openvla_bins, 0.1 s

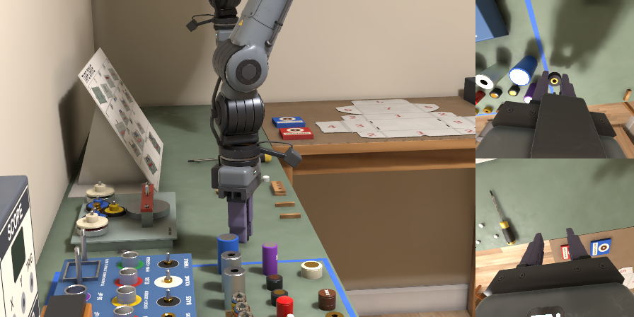R -29 -219 2042, 2 96 27, -9 -27 96, 46. L 6 124 1315, 2 96 26, 27 -26 93, 26. Base. Camera 526, -2 -96 -27

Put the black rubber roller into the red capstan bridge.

128 128 128 128 128 128 124 119 117 135 129 138 131 1 128 128 128
